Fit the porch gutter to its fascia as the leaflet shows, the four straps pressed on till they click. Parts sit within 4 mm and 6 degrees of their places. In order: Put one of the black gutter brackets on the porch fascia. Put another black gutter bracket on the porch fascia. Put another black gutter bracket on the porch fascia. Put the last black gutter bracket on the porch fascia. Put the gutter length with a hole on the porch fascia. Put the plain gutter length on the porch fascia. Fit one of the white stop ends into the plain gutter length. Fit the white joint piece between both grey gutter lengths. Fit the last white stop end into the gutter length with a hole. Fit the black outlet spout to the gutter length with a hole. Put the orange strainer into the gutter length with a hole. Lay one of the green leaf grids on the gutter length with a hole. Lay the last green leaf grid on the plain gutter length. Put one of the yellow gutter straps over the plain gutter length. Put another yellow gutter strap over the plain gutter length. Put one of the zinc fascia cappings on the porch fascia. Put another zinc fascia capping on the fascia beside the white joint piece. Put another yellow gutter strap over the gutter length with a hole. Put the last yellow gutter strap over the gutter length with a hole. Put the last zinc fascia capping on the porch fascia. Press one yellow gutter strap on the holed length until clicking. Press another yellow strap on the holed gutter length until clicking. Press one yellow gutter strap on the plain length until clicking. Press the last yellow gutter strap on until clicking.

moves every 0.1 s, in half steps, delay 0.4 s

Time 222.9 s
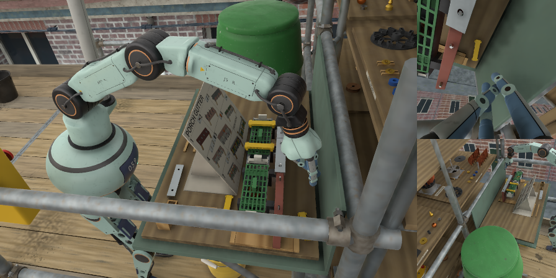C540 R547654392527596491593471478021t500521640i513512655m485508655e452582434

Rt500494503
Rt500494503
Rt500494503
Rt500494502
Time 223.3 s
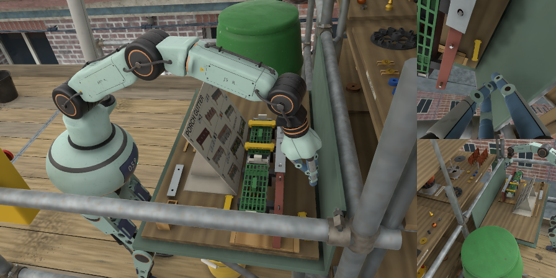C540 R547654392527596491593471478016t500513644i513512655m485508655e452582434

Rt500494502
Rt500494502
Rt500494502
Rt500494502
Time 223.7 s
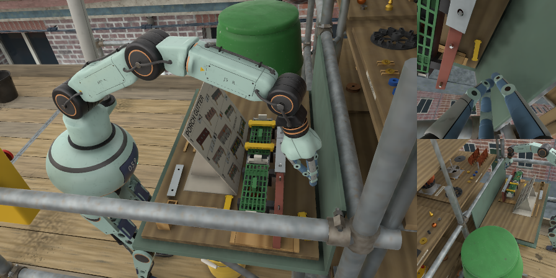C540 R547654392527596491593471478011t500506647i513512655m485508655e452582434

Rt500494502
Rt500494502
Rt500494501
Rt500494501
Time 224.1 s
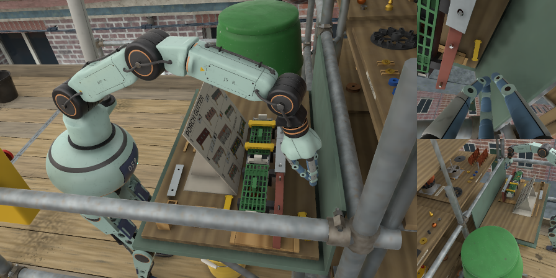C540 R547654392527596491593471478008t500499650i513512655m485508655e452582434

Rt500495501
Rt500495500
Rt500496500
Rt500496500
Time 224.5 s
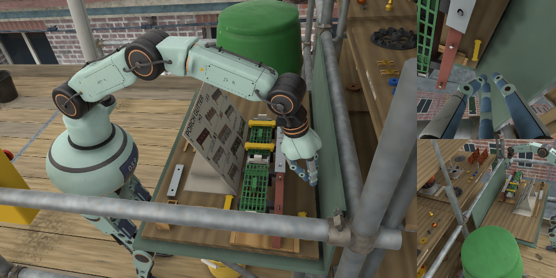C540 R547654392527596491593471478013t500491652i513512655m485508655e452582434

Rt500496500
Rt500496500
Rt500496499
Rt500496499
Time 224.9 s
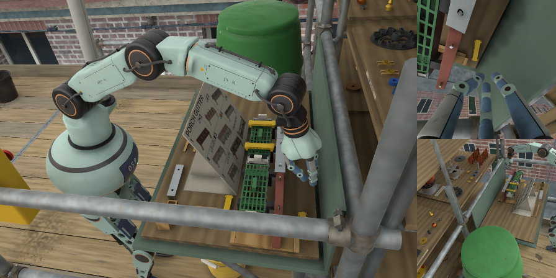C540 R547654392527596491593471478016t500486652i513512655m485508655e452582434

Rt500496499
Rt500496499
Rt500496499
Rt500496499
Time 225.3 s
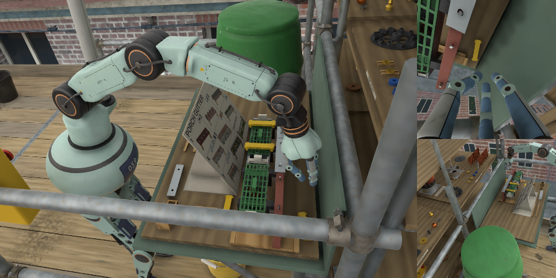C540 R547654392527596491593471478019t500481652i513512655m485508655e452582434

Rt500495499
Rt500495499
Rt500494499
Rt500494499
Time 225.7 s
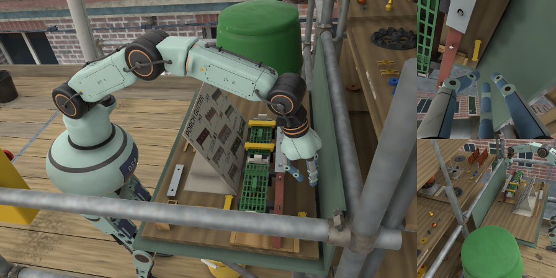C540 R547654392527596491593471478023t500476650i513512655m485508655e452582434

Rt500494499
Rt500494499
Rt500494499
Rt500494499
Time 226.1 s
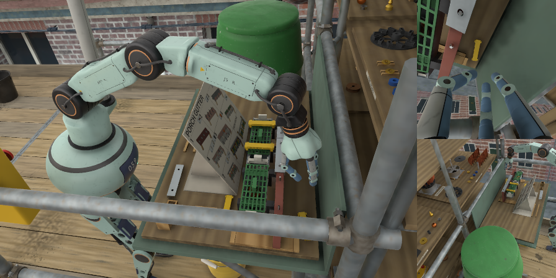C540 R547654392527596491593471478027t500470649i513512655m485508655e452582434

Rt500494499
Rt500494499
Rt500494499
Rt500494498
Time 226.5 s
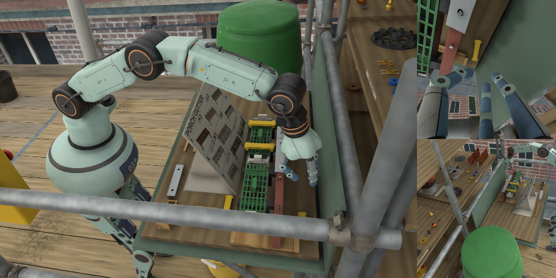C540 R547654392527596491593471478032t500463648i513512655m485508655e452582434

Rt500495498
Rt500498499
Rt500501499
Rt500502499
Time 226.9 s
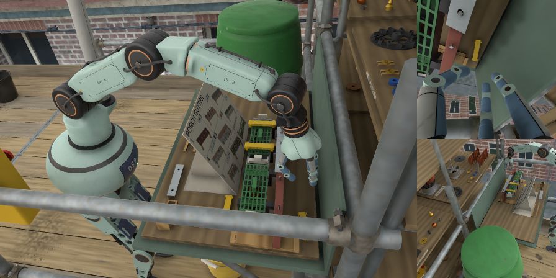C540 R547654392527596491593471478037t500455647i513512655m485508655e452582434

R504504498500502500500t500502499
R509512495500504500500t500501500
R519524493500506500500t500499501
R531536492500510500500
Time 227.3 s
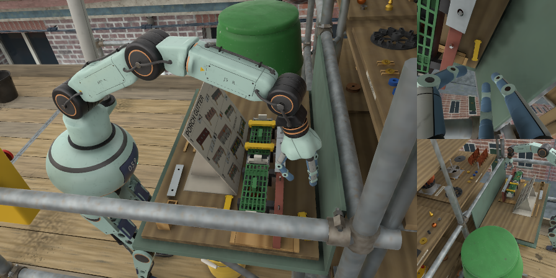C540 R547654392527596491593471478038t500453645i513512655m485508655e452582434

R531546492499510502500t500498501
R521552494t500499500
R509556495500502500500
R503558497
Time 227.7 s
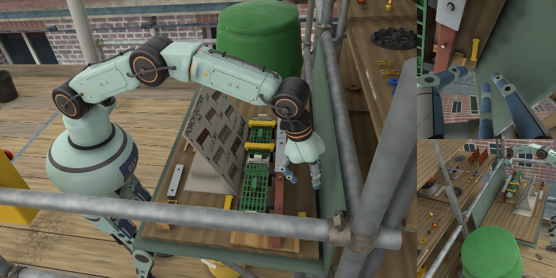C540 R551659391527596490592471474038t500453645i513512655m485508655e456590433

R500558500
R499558502
R500554500
R500552500
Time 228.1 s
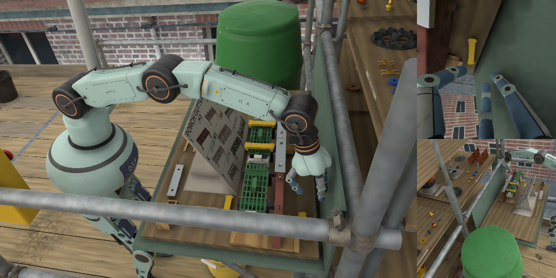C540 R554671390526596489592472471039t500452645i513512655m485508655e460600432

R500546500
R500544500
R500542500
R500540500
